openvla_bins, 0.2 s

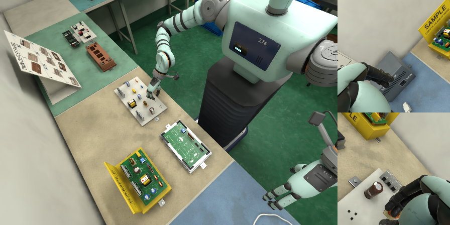R -72 -85 839, 6 51 86, -77 57 -29, 14, tips 12 26 104, 17 52 105, 4 52 105. L 262 168 369, 7 48 87, 78 -57 26, 81, tips 13 10 103, 18 -89 104, 3 -90 105. Base. Camera 767, -7 -48 -87

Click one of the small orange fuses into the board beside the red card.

105 104 144 128 127 129 44 128 128 128 128 128 128 128 128 128 128 128 128 128 128 128 255 128 128 128 128 128 128 128 128 128 128 128 128
